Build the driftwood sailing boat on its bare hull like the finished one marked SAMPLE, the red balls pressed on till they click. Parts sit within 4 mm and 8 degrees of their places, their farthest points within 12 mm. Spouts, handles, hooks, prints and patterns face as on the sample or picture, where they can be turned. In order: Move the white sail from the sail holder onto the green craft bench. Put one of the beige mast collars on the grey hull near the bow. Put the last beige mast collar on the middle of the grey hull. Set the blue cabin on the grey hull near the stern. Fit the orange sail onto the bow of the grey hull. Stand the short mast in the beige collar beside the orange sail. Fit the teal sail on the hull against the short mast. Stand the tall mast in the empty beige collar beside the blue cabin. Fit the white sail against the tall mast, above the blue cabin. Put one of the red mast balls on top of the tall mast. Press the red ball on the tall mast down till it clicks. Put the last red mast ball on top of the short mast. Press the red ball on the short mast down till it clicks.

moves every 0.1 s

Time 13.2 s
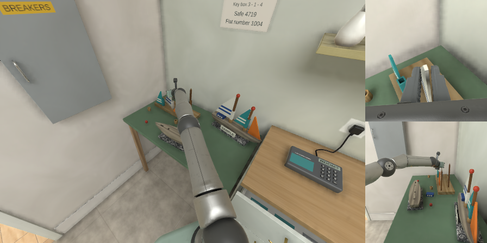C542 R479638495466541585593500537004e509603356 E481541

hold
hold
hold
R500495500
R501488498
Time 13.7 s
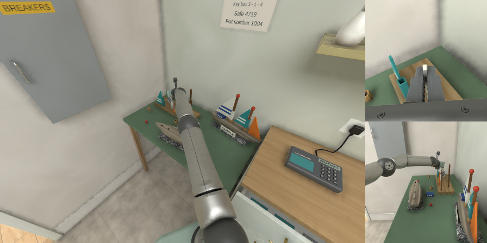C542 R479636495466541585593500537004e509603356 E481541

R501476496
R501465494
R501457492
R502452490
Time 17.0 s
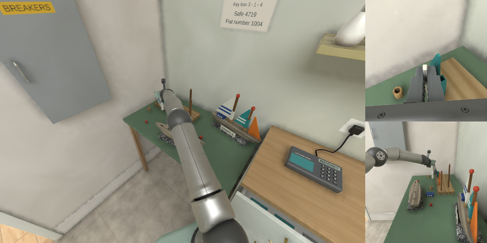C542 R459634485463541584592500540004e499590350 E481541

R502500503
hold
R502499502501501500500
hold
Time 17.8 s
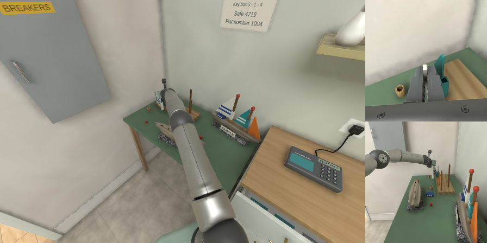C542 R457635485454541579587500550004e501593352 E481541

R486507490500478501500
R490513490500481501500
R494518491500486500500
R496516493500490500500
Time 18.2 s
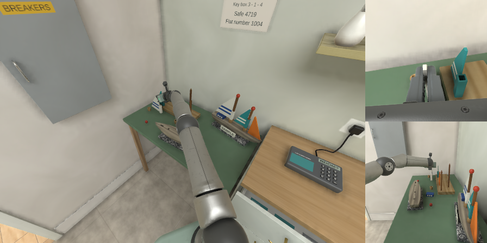C542 R454641481436541565571500570004e507602355 E481541

R495511495500493500500
R496506495500496500500
R496503495500497500500
R496501496500497500500
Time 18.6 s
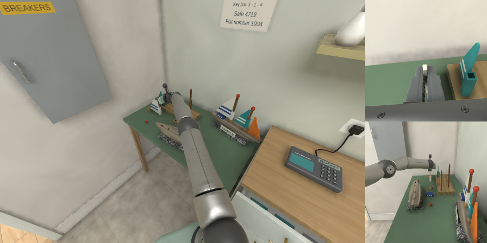C542 R452644479431541560566500575004e508605356 E481541

R495501496500496500500
R495500494500496500500
R495500493500496500500
R493500492500494500500
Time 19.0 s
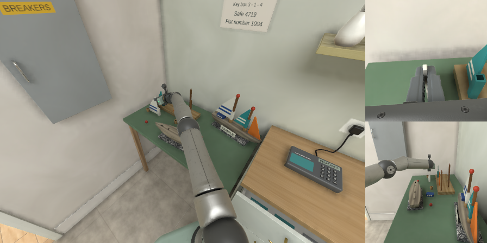C542 R449644477428541556561500579004e509606356 E481541

R492500490500493500500
R491500488500492500500
R490499486500491501500
R491501486500490500500
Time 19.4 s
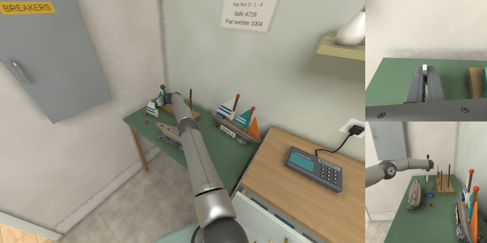C542 R446644472422541547552500585004e509607356 E481541

R492500485500491500500
R492499485500491500500
R492499485500491500500
R493501485500491500500
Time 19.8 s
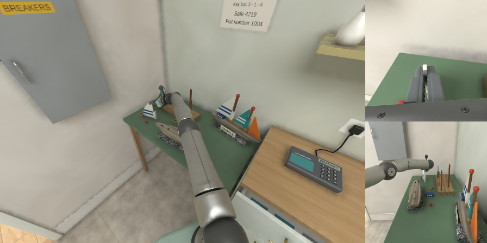C542 R442644465416541535538500593004e509608356 E481541

R493499484500490501500
R494499485500491500500
R495501486500492500500
R496500488500494500500
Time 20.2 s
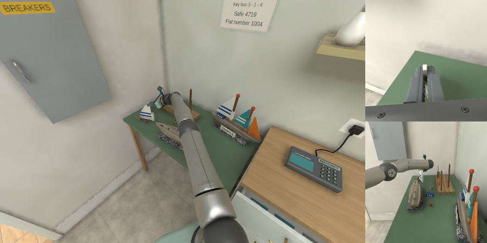C542 R439644458412541523525500597004e509609357 E481541

R498501492500496500500
R498499494500497500500
R499500497500498500500
hold
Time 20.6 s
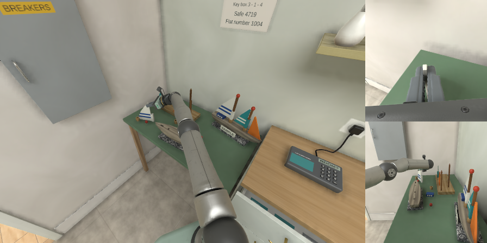C542 R438644456411541520522500598004e509609356 E481541

R500500499
hold
hold
hold
hold
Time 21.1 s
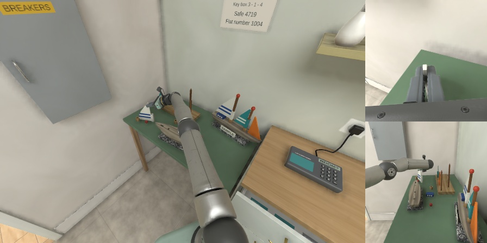C542 R438644456411541520522500598004e509608356 E481541

R502495501
R506488502500502500500
R513478501500505500500e501456493
R520469498500508500500
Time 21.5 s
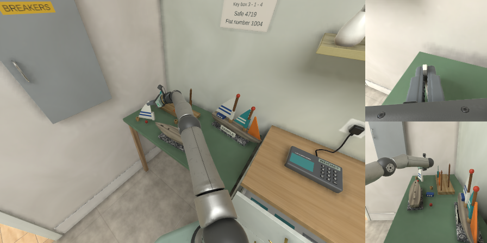C542 R441639456411540523525500597004e509599355 E481541

R529466494500510500500
R536467489500511500500
R539470484500512500500
R541475480499512500500
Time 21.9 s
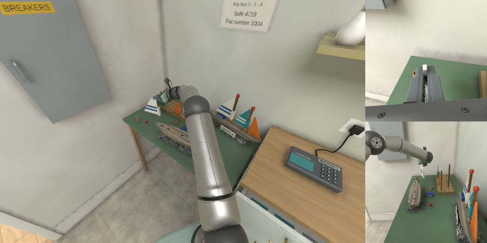C542 R456624452417540538542499591004e515569345 E481541

R542479478499511500500
R543482477499511500500
R543485477499510499500e512463469
R544487476500510499500e510468470
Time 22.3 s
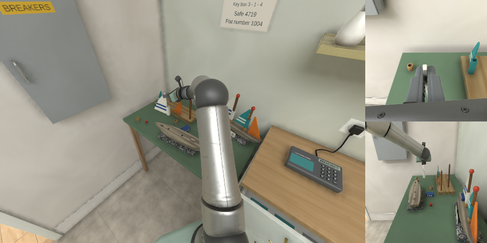C542 R473616443424540551555500583004e522549331 E481541

R545490476500510500500
R545492474500510500500
R545494474499509500500
R545495474499509500500
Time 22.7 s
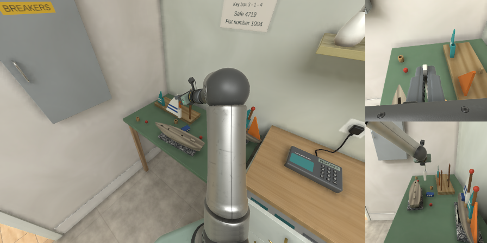C541 R495611430434541563569500573004e528538318 E481541

R547497477500510500500
R548497479500510500500
R551497486500511500500
R552497494500513500500
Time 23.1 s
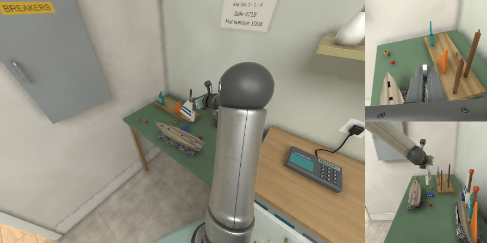C542 R517610421445540573580500560004e532532308 E481541

R551499503500513500500
R548499510500512500500
R540499514500511500500
R530499514500509500500
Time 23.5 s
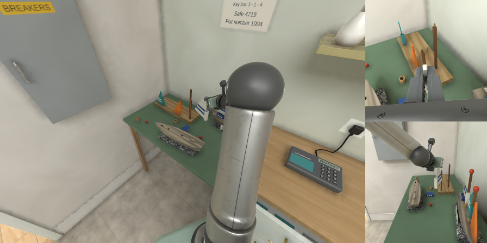C542 R538609424459540582590500545004e536532308 E481541

R520500511500506500500
R512500507500504500500
R505499503
hold
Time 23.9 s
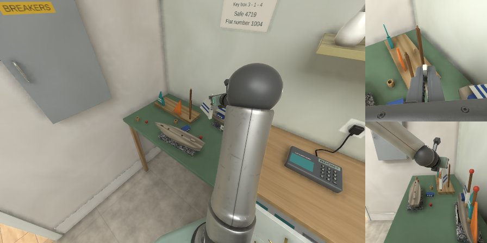C542 R544609427465541584592500538004e537533310 E481541

hold
hold
R499502500
R500507500e498507501
R500513500e498515500
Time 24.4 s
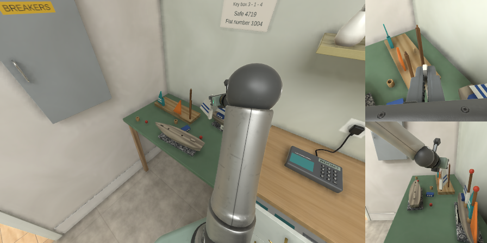C541 R544610428465541584592500538004e536533310 E481541

R500519500e500520500
R500523500e501521502
R500524500e501521502
R500522500e500521501
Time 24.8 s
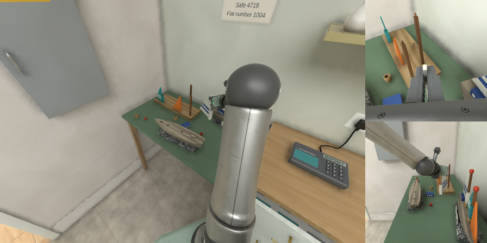C542 R544611428465541584592500539004e536535310 E481541

R500520500e500521500
R500521500e500521500
R500520500e500520500
R500519500e500520500
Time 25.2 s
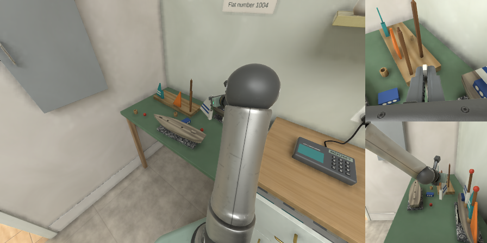C542 R544611428465541584592500539004e536534311 E481541

R500519500e500520500
R500520500e500520500
R500520500e500520500
R500518500e500519499
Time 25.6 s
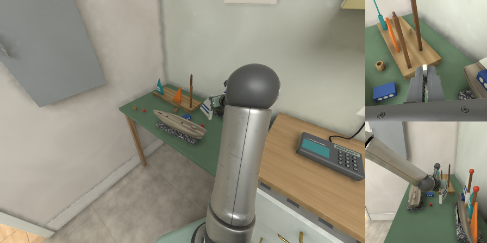C542 R544611428465541584592500539004e536534311 E481541

R500513500e500517496
Re500510497
R500501500
hold
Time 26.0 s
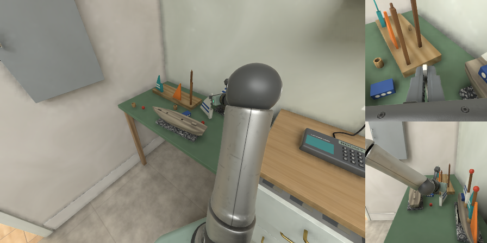C542 R544609428465541584592500539004e536533310 E481541

hold
hold
R500503499
R500505499
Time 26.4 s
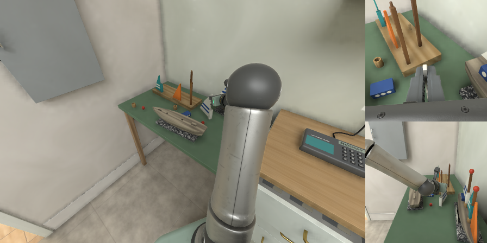C542 R544610427465541584592500538004e536533310 E481541

R500506500
R500505500
R500503500
hold
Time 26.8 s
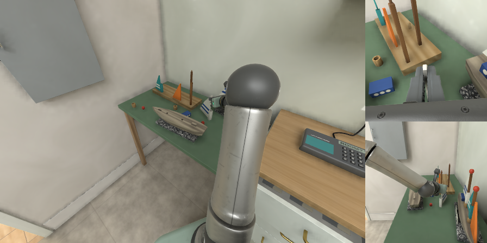C542 R544611428465540584592500538004e537534311 E481541

hold
R500501500500500500540
hold
hold
hold
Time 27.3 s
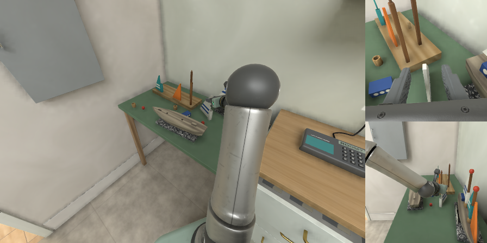C542 R544612427465540584592500538044e537534311 E481541

hold
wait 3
R501494498
R501487495
R500477490501499500500
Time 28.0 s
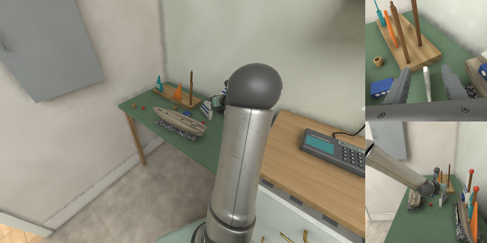C542 R545609426465540584592500538044e536533309 E481541

R496470487502498500500
R488472485502496501500
R478480487502495501500
R465489491502494501500
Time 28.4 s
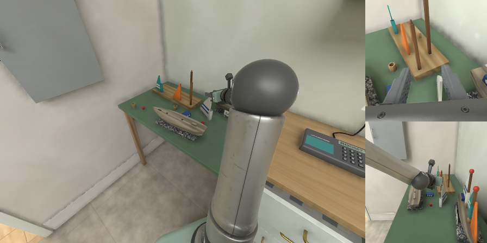C542 R539597420460537584590500543044e535528299 E481541

R453495494503494502500
R447501498503494502500
R446504502503495502500
R447507509503496502500
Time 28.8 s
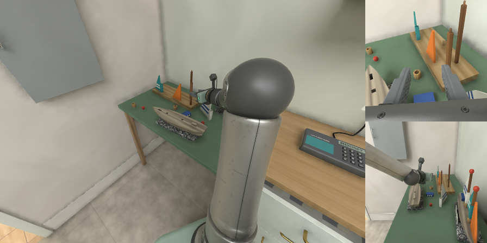C542 R517597420452533581586500551044e531527298 E481541

R449509516504498502500
R453510523503499502500
R456512528503500502500
R459512532503502502500
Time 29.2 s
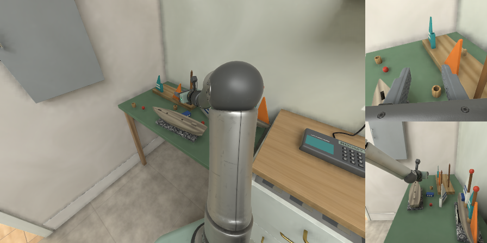C542 R498601428449528582585500553044e525532308 E481541

R462513535503503502500
R465514537503503502500
R468515540503504501500
R471515543503504501500
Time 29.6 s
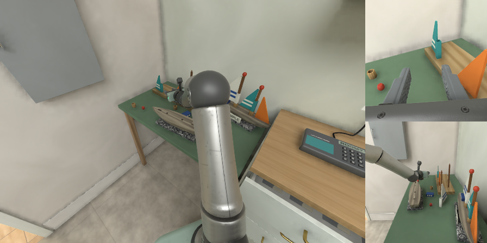C542 R479608446453522585587500549044e516542322 E481541

R475515545503504502500
R480515547503505502500
R482515548503505501500
R484516549503505501500
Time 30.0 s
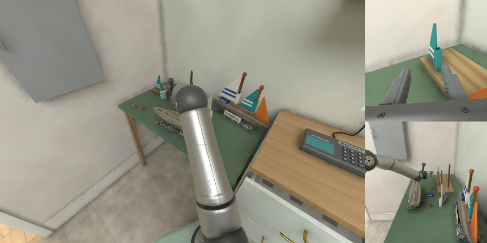C542 R469615467458518589590500543044e508559337 E481541

R487516549503506501500
R491515546503505501500
R493513541503504501500
R496510533502504501500
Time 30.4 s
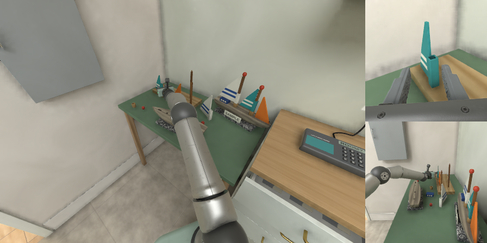C542 R464622487464514592593500537044e503583349 E481541

R497507524502503501500
R500504516
R501503510501501500500
R501500505
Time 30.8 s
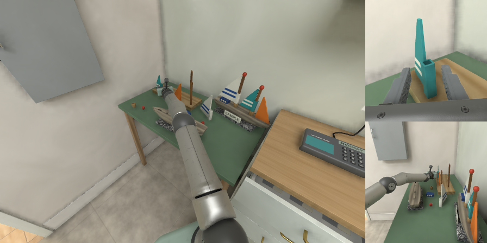C542 R463624494466512593594500534044e503598353 E481541

hold
hold
hold
hold
R500501502
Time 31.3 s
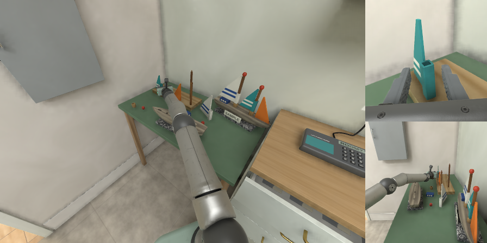C542 R463624495467512593594500534044e504599354 E481541

R499501505501501500500
R499502506
R498502505
R500501504501500501500
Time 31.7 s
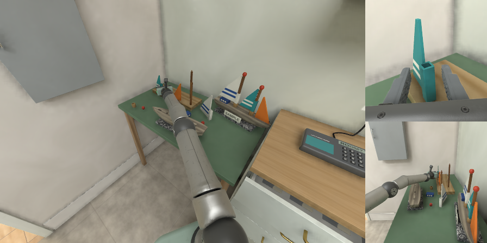C542 R462625497467511594594500533044e504606355 E481541

R500501503
R499500502501500500500
R500501502
R500500501
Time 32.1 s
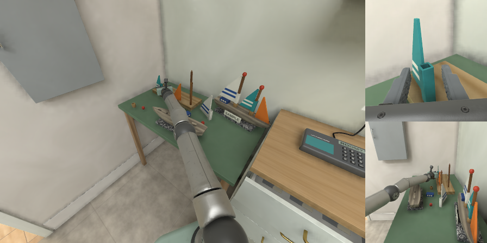C542 R462625498467510594594500533044e505612356 E481541

R501500501
hold
hold
hold
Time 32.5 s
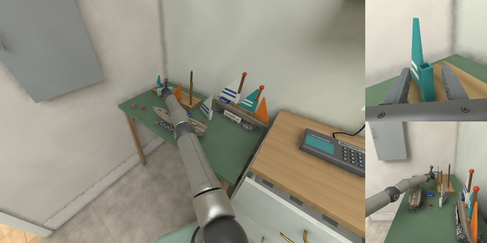C542 R462625498467510594594500533044e505613356 E481541

R499500500500500500496
hold
R499501501501500500496e498511499
Re499513500
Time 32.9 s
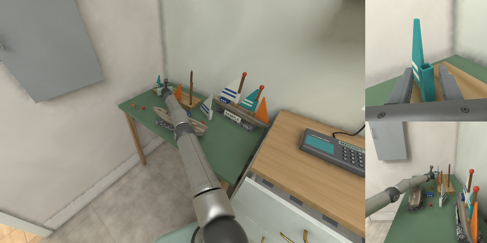C541 R462625498468509594595500533036e505615356 E481541

R500501501500500500496
hold
R500501500500500500496
R500501500
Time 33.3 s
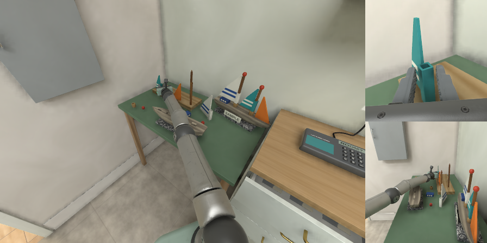C542 R462625498468509594595500533028e505616356 E481541

R500500500500500500496
hold
R500500500500500500496
hold
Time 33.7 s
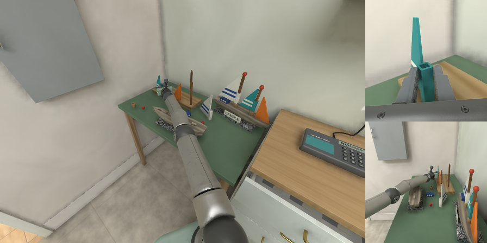C542 R462625498468509594595500533022e505616356 E481541

R499500500500500500496
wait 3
R500498500
R500497500500500501506
R500494500e499499499
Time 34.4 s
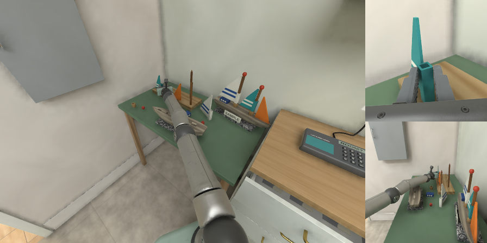C542 R462625498467509594594500533021e505615356 E481541

R500491500
R499488500500500500500e499497500
R499488500e499498500
R499489500e499499500
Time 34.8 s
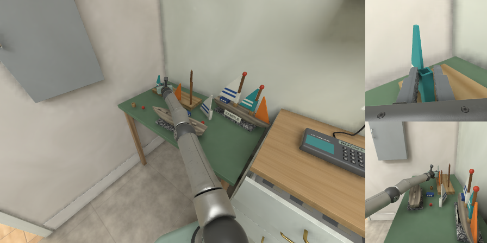C542 R462622498468510594595500532021e505613356 E481541

R499489500
R499489500e500500500
R499489500e501501500
R502491501501500500496e502499500
